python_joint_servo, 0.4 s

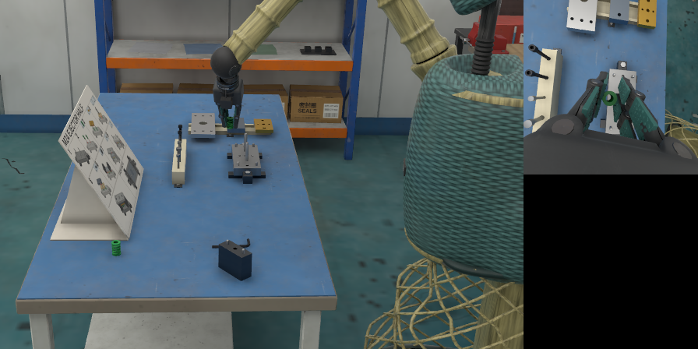R joints 147 6 15 108 -52 -58 -46, 709 -249 151, 2 -48 -88, -100 -3 -1, 20. Torso joints 519. Base. Camera 320 1801 922, 13 -90 -42, -99 -16 3
arm.servo_j([2.572, 0.113, 0.262, 1.893, -0.905, -1.020, -0.811])
arm.gripper.move(0.020)
torso.move(0.519)
base.move(0.000, 0.000, 0.000)

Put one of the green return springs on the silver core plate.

arm.servo_j([2.673, 0.165, 0.264, 2.096, -1.136, -0.848, -0.959])
arm.gripper.move(0.000)
